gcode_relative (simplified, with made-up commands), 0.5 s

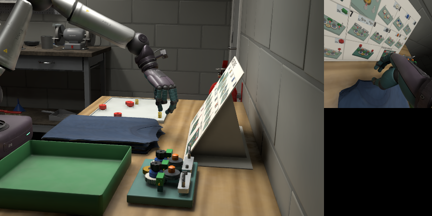R 602 172 101, 0 0 -100, 80 -60 0, 24, tips 15 28 125, 24 67 125, 6 66 126, -10 40 66, -22 39 60. Base. Camera 733 -1094 412, -11 97 -24, 99 11 2

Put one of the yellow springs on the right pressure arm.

G91 G1 X-24.7 Y131.4 Z-18.7 A-0.2 B0.0 C0.4 S24.4
